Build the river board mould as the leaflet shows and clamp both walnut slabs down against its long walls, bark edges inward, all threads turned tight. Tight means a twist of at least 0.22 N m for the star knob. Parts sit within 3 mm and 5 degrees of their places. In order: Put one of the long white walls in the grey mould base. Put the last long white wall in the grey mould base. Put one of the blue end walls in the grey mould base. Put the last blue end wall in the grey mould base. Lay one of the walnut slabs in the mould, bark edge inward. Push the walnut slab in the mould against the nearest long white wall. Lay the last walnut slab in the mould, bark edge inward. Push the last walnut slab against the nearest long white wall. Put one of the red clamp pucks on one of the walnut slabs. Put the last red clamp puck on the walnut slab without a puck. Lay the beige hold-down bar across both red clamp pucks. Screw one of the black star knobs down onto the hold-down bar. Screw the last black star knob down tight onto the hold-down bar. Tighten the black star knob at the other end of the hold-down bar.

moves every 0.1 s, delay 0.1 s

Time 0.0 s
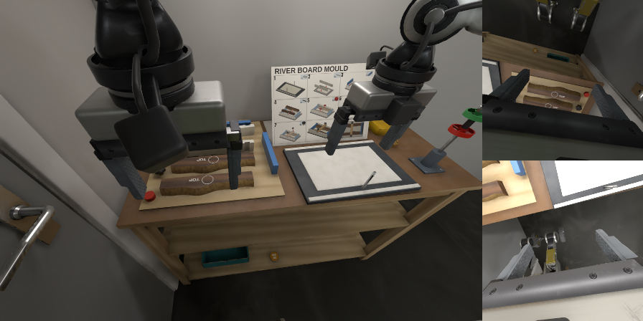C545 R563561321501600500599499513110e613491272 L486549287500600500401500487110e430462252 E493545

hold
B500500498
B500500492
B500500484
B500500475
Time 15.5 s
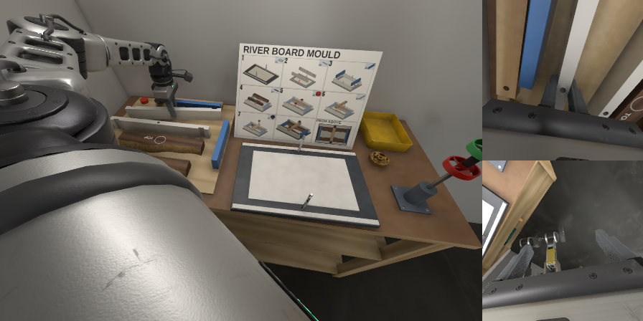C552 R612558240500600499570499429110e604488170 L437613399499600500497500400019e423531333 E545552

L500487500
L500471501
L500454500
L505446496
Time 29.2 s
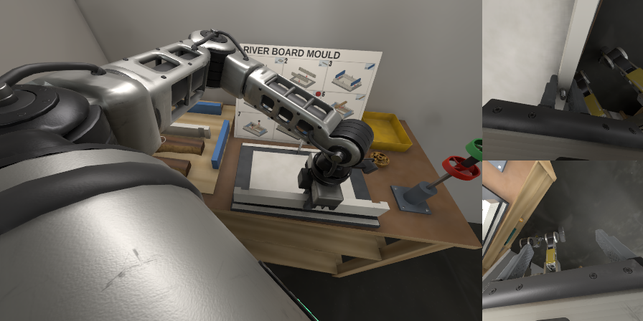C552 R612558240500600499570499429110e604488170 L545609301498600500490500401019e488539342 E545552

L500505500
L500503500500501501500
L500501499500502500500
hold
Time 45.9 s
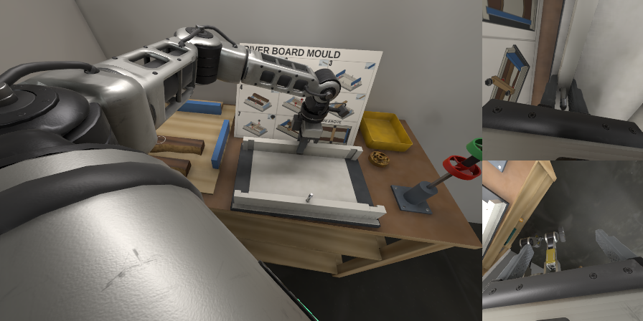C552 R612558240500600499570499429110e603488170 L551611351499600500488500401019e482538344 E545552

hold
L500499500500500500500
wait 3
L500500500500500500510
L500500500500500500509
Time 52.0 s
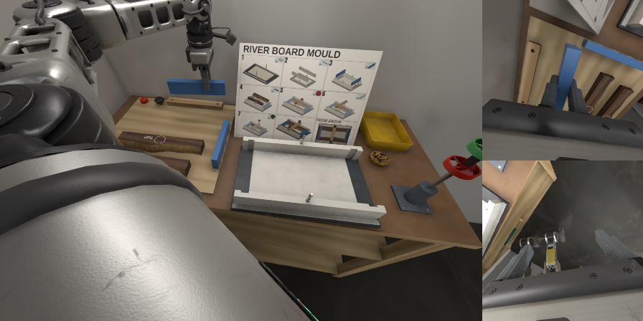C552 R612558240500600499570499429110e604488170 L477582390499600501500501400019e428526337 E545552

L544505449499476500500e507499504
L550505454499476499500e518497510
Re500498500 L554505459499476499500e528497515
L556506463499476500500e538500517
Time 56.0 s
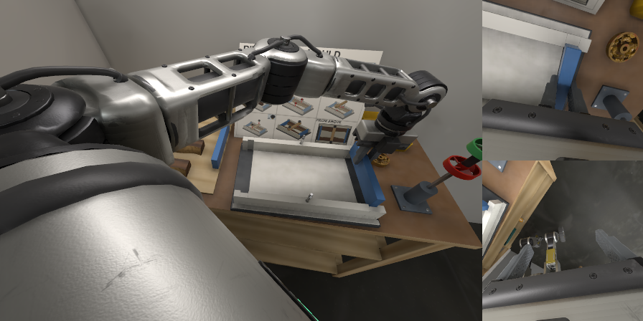C552 R612558240500600499570499429110e603488170 L588603330500600500599500488019e518536325 E545552

hold
L500501500
L500507500
L500515500
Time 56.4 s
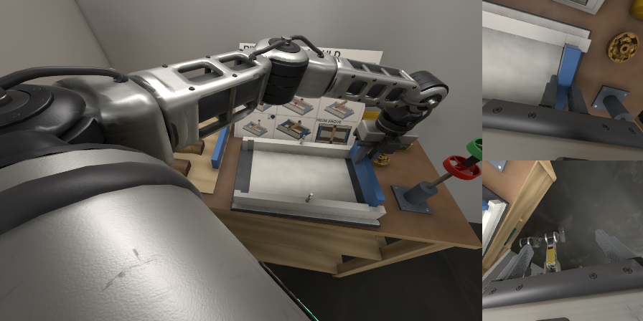C552 R612558240500600499570499429110e603488170 L588603330500600500599500488019e517536325 E545552

L501518500
L501517500
L500512499
L500506500
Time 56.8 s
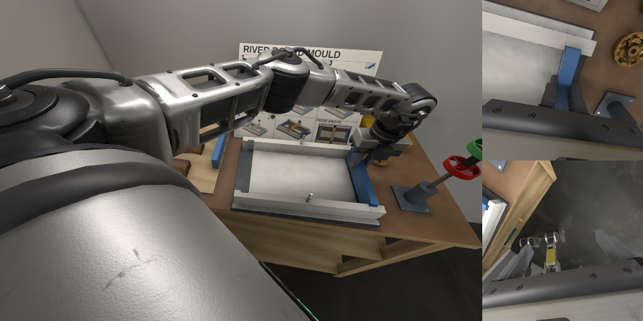C552 R612558240500600499570499429110e603488170 L589610330500600500599500488019e518540324 E545552

L500502500
hold
hold
L500501500500500500510
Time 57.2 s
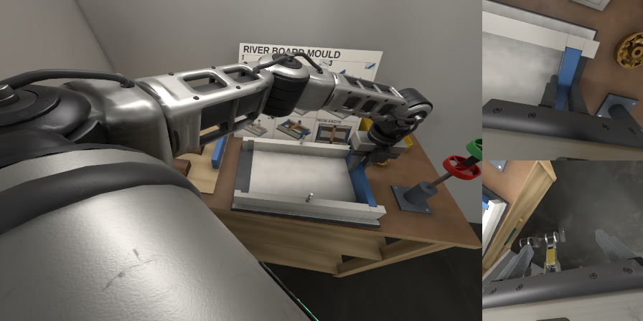C552 R612558240500600499570499429110e603488170 L589611330500600500599500488019e519540323 E545552

hold
hold
hold
L500495500
L500487500
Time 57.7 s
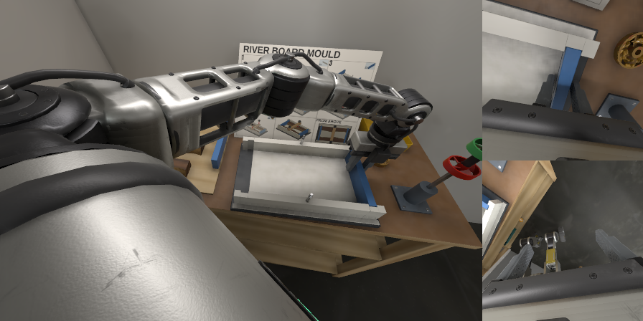C552 R612558240500600499570499429110e603488170 L589612330500600500599500488029e519540323 E545552

L499475500
L497463501
L487461505
L471470511
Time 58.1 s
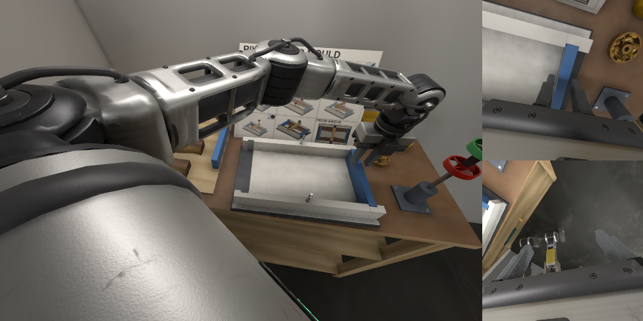C552 R612558240500600499570499429110e603488170 L587599331500600500599500488029e514533329 E545552

L455483517
L446492521499501500500
L442498522
L441502522
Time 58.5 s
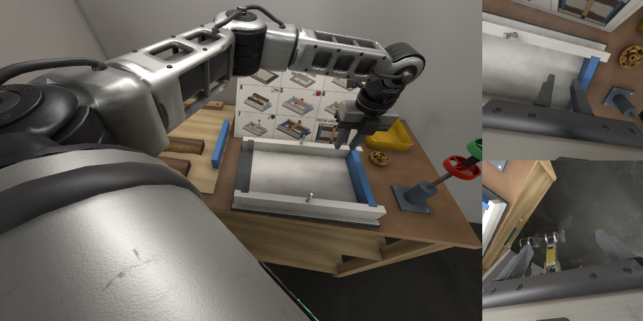C552 R612558240500600499570499429110e603488170 L568592338501600500599499488029e492529342 E545552

L440504522500501501500
L440505522
L441505522
L441505522
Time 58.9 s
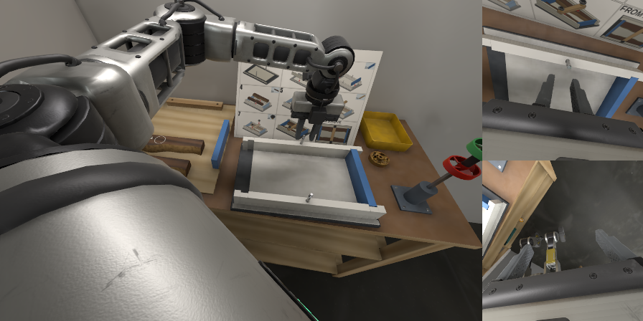C552 R612558240500600499570499429110e603488170 L542594347501600500599499487029e467529347 E545552

L441505522e444498496
L441505522500501501500e447496492
L442505522
L442506522500501500500
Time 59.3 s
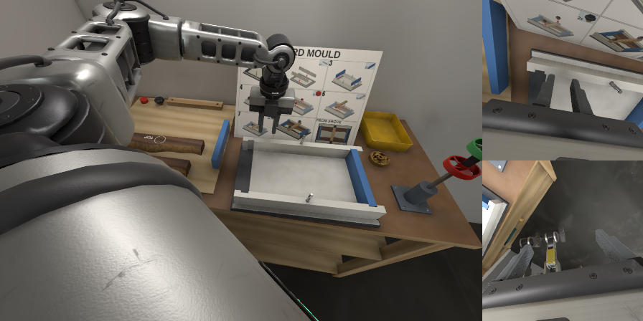C552 R612558240500600499570499429110e603488170 L516596357500600500599500486029e444529343 E545552

L443509521
L446511520
L457513516
L473514511
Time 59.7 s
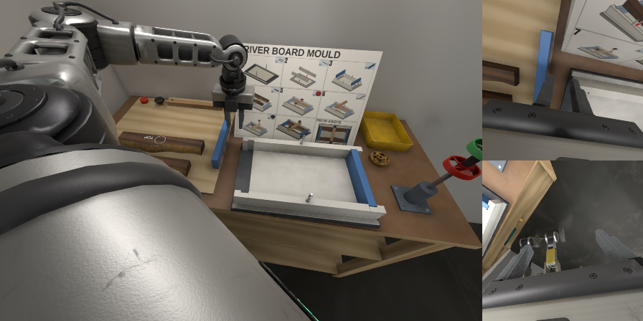C552 R612558240500600499570499429110e603488170 L493600366501600500599499485029e427529336 E545552

L487511505
L495505502
hold
hold
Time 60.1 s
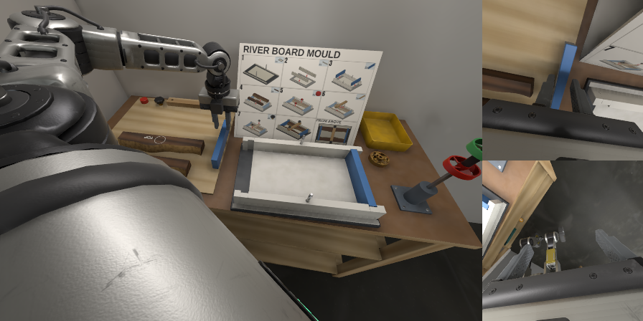C552 R612558240500600499570499429110e603488170 L487603368500600500599500485029e426529335 E545552

L501500500
hold
hold
L501500500
hold
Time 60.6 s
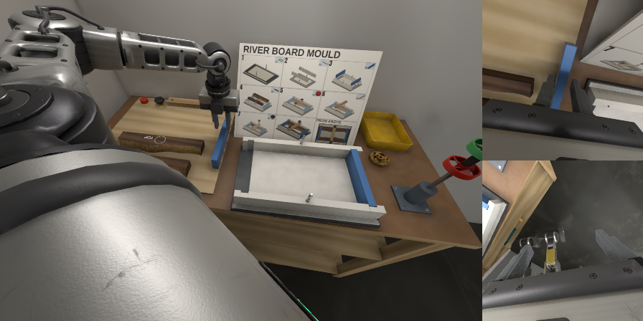C552 R612558240500600499570499429110e603488170 L487603368500600500599500485029e426529335 E545552

hold
hold
L500506499
L501512499
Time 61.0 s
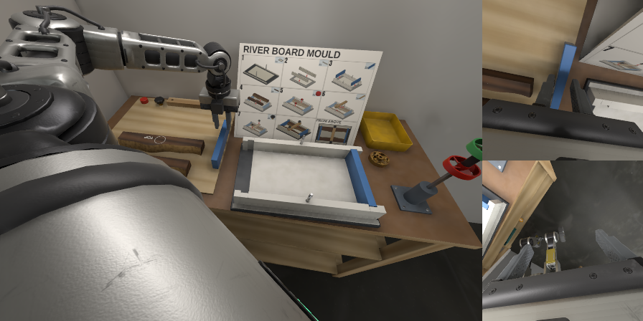C552 R612558240500600499570499429110e603488170 L488604368500600500599500485029e426529335 E545552

L501517499
L500519500500501500500
L499517500
L500512500500500500500
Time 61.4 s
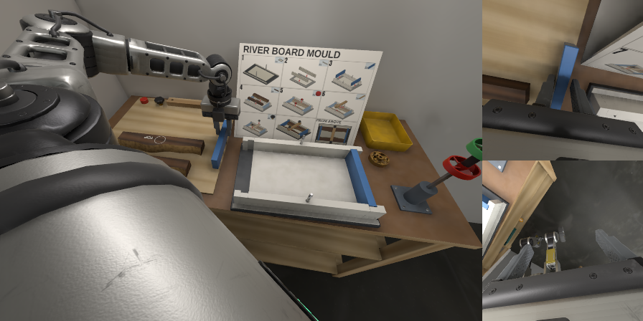C552 R612558240500600499570499429110e603488170 L488612367500600500599500485029e428531336 E545552

hold
hold
L500500500
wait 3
L499500500
hold
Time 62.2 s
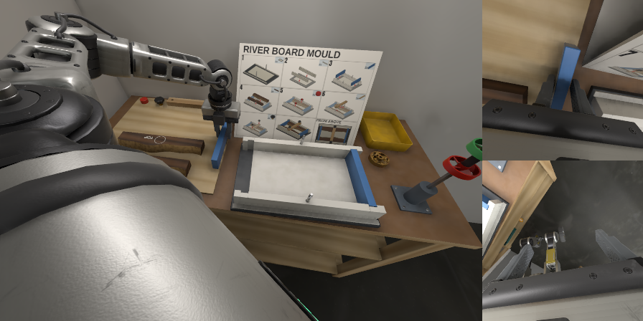C552 R612558240500600499570499429110e603488170 L488613367500600500599500485029e428531336 E545552

hold
hold
L500500500500500500471
hold
hold
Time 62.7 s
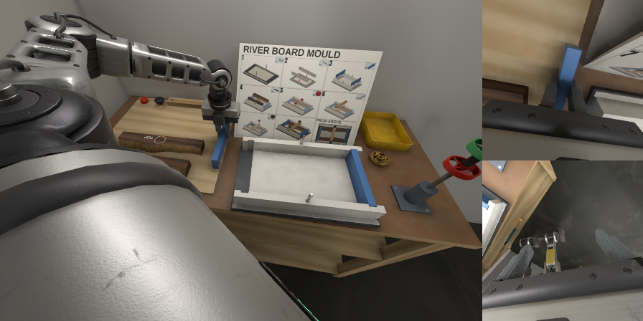C552 R612558240500600499570499429110e603488170 L488613367500600500599500485019e428531336 E545552

hold
L500495500
L500487500
L501475500
L501461499
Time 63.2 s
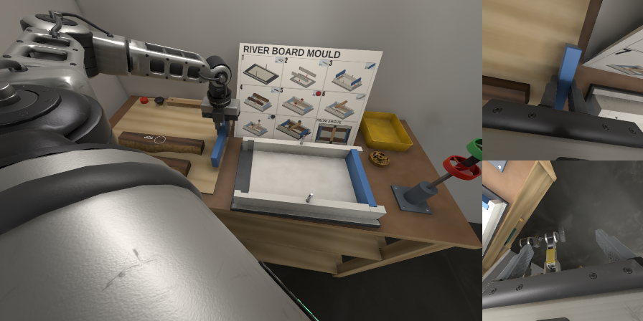C552 R612558240500600499570499429110e603488170 L488608367500600500599500485019e427530336 E545552

L507457491
L516463479
L526475467499498501500
L534487458e516496511
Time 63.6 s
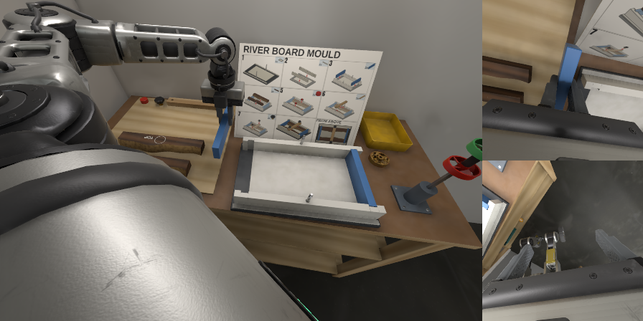C552 R612558240500600499570499429110e603488170 L494593359500600500599500486019e427528336 E545552

L536498455500499500500e522498513
L533506457500499500500e525500513
L525513467e523503511
L514516482499499500500
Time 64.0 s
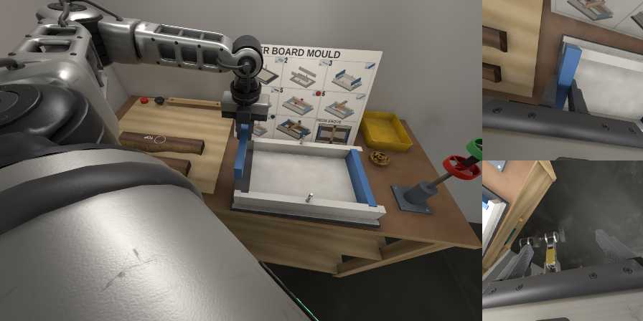C552 R612558240500600499570499429110e603488170 L508594342499600500599501487019e437528341 E545552

L506513492
L501506498
hold
hold
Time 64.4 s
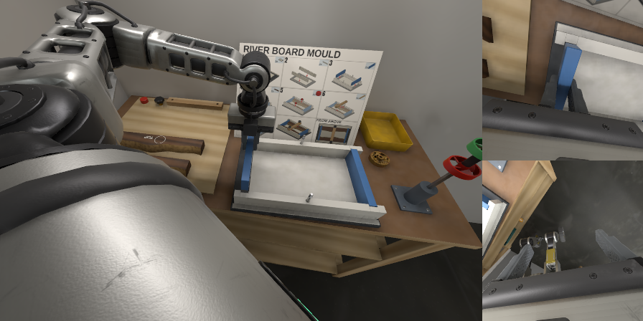C552 R612558240500600499570499429110e603488170 L509598340499600500599500488019e439529342 E545552

hold
L500500500501500504500
L501501500502500509500
L501501500503500510500
L501502500502500508500
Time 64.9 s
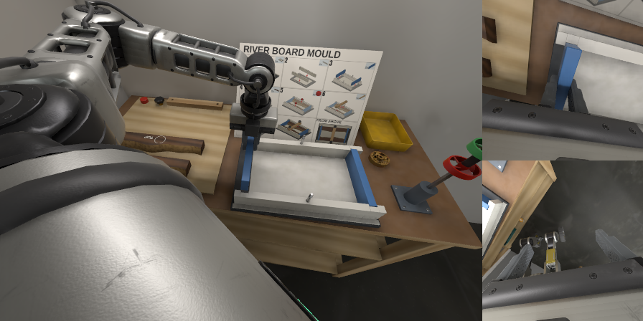C552 R612558240500600499570499429110e603488170 L509598340493600501599507488019e443529343 E545552

L500503500501500505500
L499505500
L499504499
L500502498499500500500
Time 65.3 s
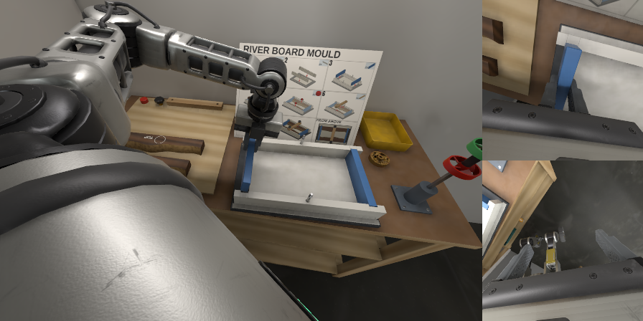C552 R612558240500600499570499429110e603488170 L509600340485599503598515488019e447530344 E545552

L500501498499500500500
L500501499499500500500
L502501500
L503500500500500499500
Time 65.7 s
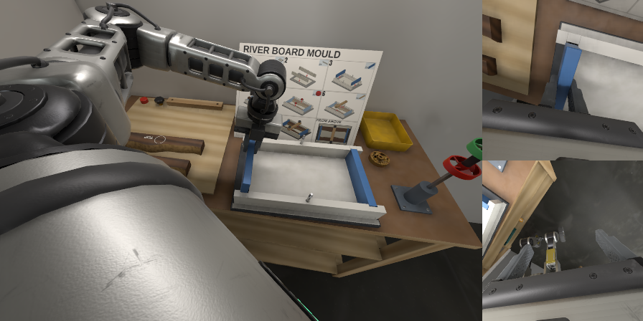C552 R612558240500600499570499429110e603488170 L509600339485599502598515488019e448530344 E545552

L502501500499500496500
L500502501499500492500
L498504501499500490500
L497505501499500491500
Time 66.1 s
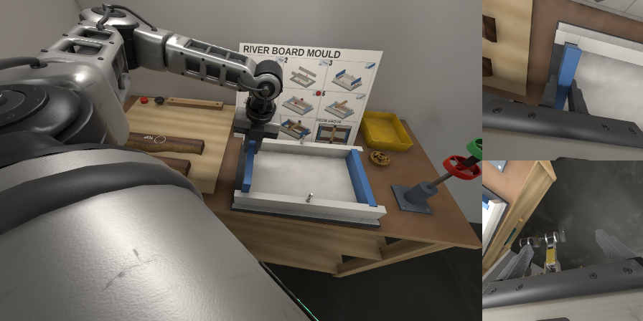C552 R612558240500600499570499429110e603488170 L510601339491600501599509488019e445530344 E545552

L498504500499500494500
hold
hold
hold
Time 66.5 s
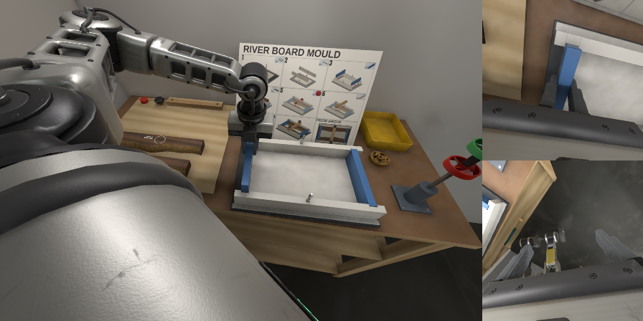C552 R612558240500600499570499429110e603488170 L509603340501600500599500488019e439531342 E545552

L500507500
L500515500
L500519500
L499517500
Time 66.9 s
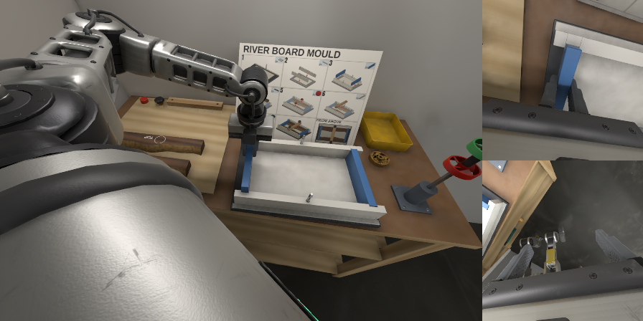C552 R612558240500600499570499429110e603488170 L509606340500600500599500488019e440532342 E545552

L500512499
L500506500
L500502500
hold
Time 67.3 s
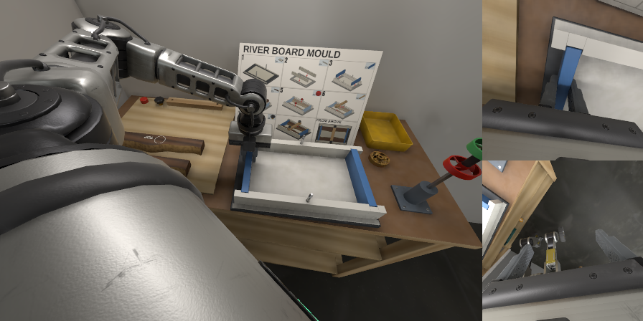C552 R612558240500600499570499429110e603488170 L509612340500600500599500488019e441534342 E545552

hold
L499501500500500500540
L500501500500500500540
L500501500500500500531
hold
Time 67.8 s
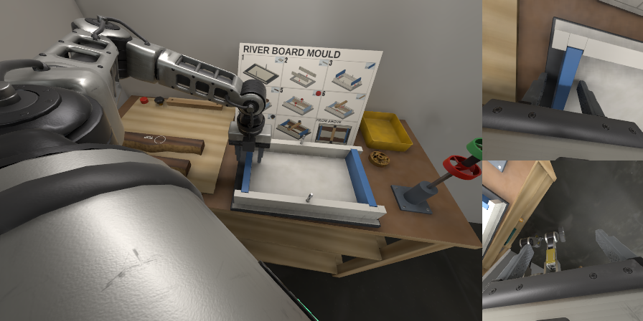C552 R612558240500600499570499429110e603488170 L509612340500600500599500488059e441534342 E545552

hold
hold
L500495500
L499486500
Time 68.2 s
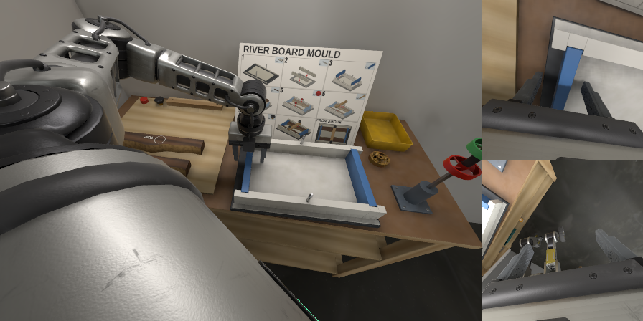C552 R612558240500600499570499429110e603488170 L509612340500600500599500488070e441534342 E545552

L492477500500498500500
L480470500500494500500
L464472500499486500500
L449481499499476500500
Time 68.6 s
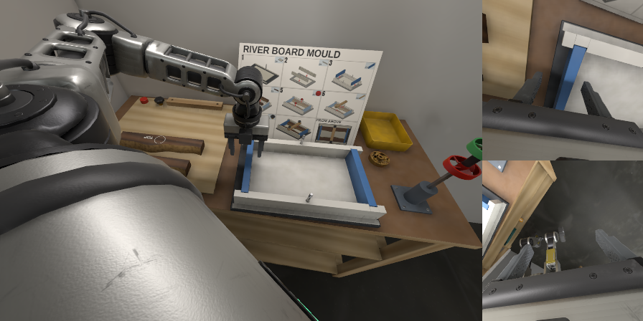C552 R612558240500600499570499429110e603488170 L503601340500600500600500495070e430530337 E545552

L440491499500469500500
L436498499500466501500
Re500499500 L436502499500464501500e452494448
L436504499500464500500e458495443
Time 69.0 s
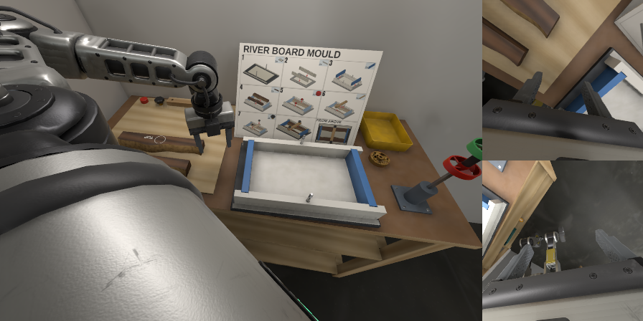C552 R612558240500600499570499429110e603488170 L481598339500600500594500534070e412527324 E545552

L436505499500464500500e464495441
L435505499499464501500e473493444
L436505499500464501500e480494446
L436506500500464500500e486495450
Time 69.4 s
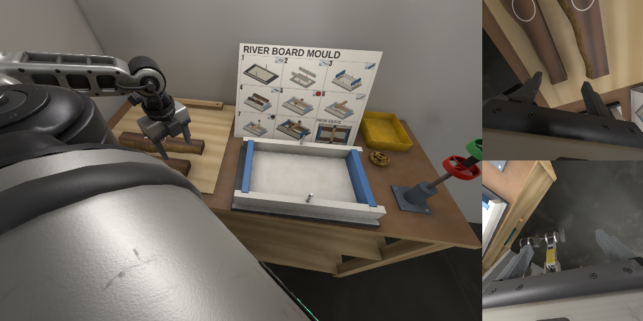C552 R612558240500600499570499429110e603488170 L450600339500600500557500582070e394525293 E545552

L438508499500469500500e491496457
L441511499500476501500e495498467
L453513500500484501500e498502480
L470514500
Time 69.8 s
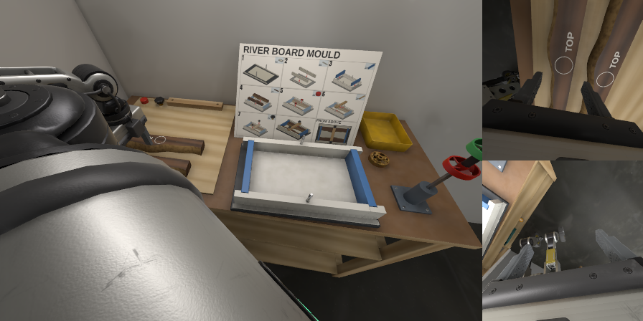C552 R612558240500600499570499429110e603488170 L423604338500600500518500598070e392524278 E545552

L486510500500498500500
L495505500
hold
hold
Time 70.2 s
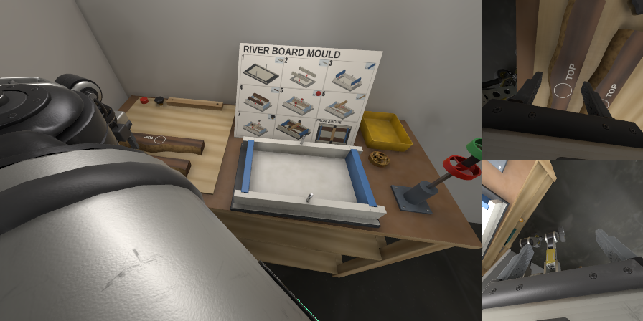C552 R612558240500600499570499429110e603488170 L418607338501600500514500599070e392524277 E545552

hold
L501504500
L501509499
L501513500
L500515500
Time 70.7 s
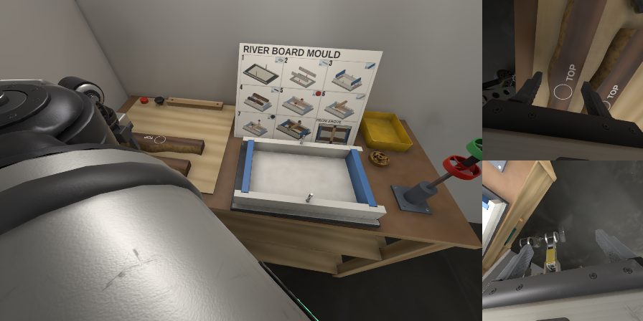C552 R612558240500600499570499429110e603488170 L418609338500600500515500599070e392524278 E545552

L500513500
L500509500
L500504500
hold
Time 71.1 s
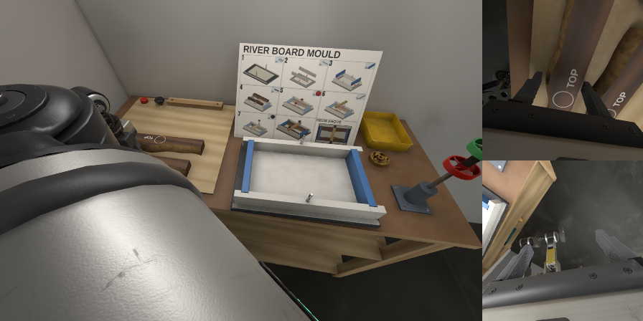C552 R612558240500600499570499429110e603488170 L418615338500600500515500599070e392526280 E545552

hold
L500500500500500500460
L500500500500500500460
L500500500500500500460
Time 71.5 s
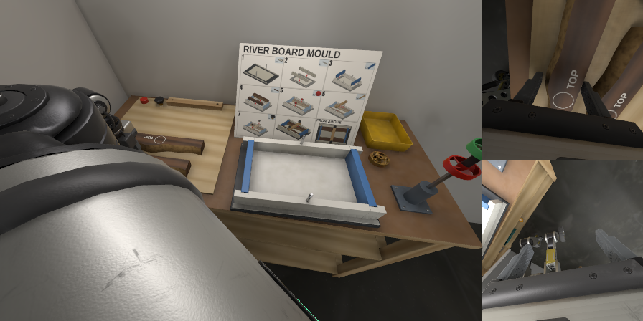C552 R612558240500600499570499429110e603488170 L418615338500600500514500599057e392526280 E545552

L500500500500500500490
L500495500500500500490
L501487500500500500490e499498493
Re500500500 L508477499500503500500e499496492
L521467496500506500500e500492495
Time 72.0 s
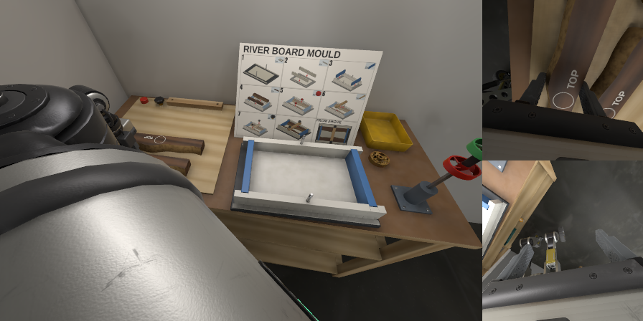C552 R612558240500600499570499429110e603488170 L419612338500600500515500599058e392525278 E545552

L536468493500514500500e501493502
L549476491500524500500e502496514
L554486490500532500500e504499525
L553492491500536499500e505501530
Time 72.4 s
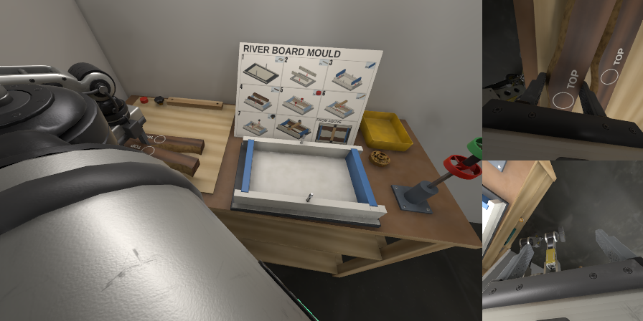C552 R612558240500600499570499429110e603488170 L432600335500600500535500594058e392522280 E545552

L551497491500538499500
L550498491500539500500
L550499490500540500500
L550499491499540499500
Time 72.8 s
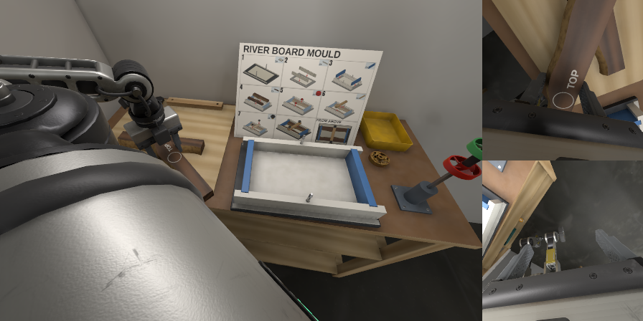C552 R612558240500600499570499429110e603488170 L458598331499600500584500554058e398523302 E545552

L550499491499539499500
L550499491500539499500
L550499490500539500500
L550498491500539500500
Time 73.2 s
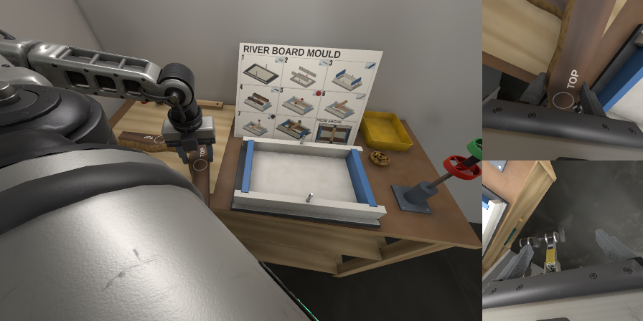C552 R612558240500600499570499429110e603488170 L479598327500600500600500496058e412527324 E545552

L550499491499539499500
L550499491499539499500e553507536
L550499491500539500500e557503532
L550498491500539500500e557501526
